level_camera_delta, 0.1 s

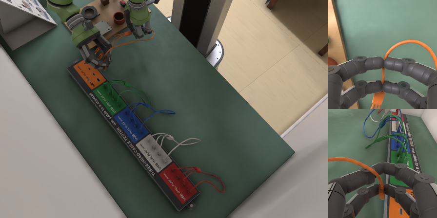R -145 894 506, 58 43 -69, -70 -18 -70, 0, tips 18 -3 142, 18 5 144, -18 7 146, -18 -10 146. L -40 927 669, 0 100 0, 55 1 -84, 0, tips 18 8 132, 18 -5 132, -18 -6 132, -18 7 131. Base. Camera 980, 6 93 36, 100 -6 0

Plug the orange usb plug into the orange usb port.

R474497479516507495500t500535472i500450449m500448445r500554444 L492484492500500500500t500492495i500512492m500512493r500489493 B500500500
